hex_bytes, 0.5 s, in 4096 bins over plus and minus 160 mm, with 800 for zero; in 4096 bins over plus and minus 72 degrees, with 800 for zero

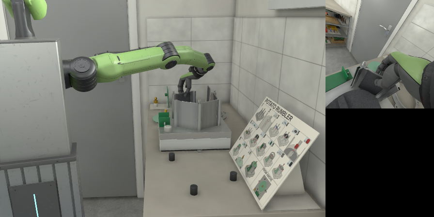R 103 387 1495, -17 98 4, -52 -13 85, 16, tips 15 32 124, 23 62 125, 6 62 125, -10 42 60. Base. Camera 1360, -1 30 95, 100 2 0

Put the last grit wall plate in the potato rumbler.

81A81D70F7F980D7FAD6980081380B8008008008008008008017EF848800800800
